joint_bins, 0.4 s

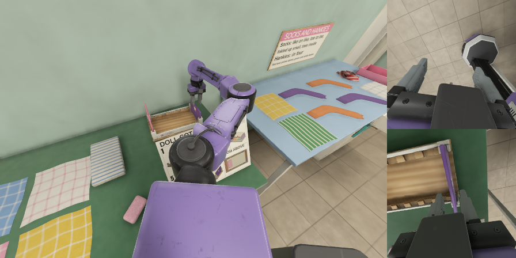R joints 88 126 85 72 -56 -100 39, 88 -788 149, 0 0 -100, -89 -45 0, 34. L joints 93 113 120 125 -1 -159 85, 270 471 352, 0 0 -100, 0 -100 0, 94. Torso joints 755. Base. Head -86 48. Camera 56 -79 689, 5 -67 -74, -100 -7 0

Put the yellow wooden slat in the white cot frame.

114 138 141 150 135 125 164 0 129 128 127 128 128 128 127 255 128 128 128 128 128 128
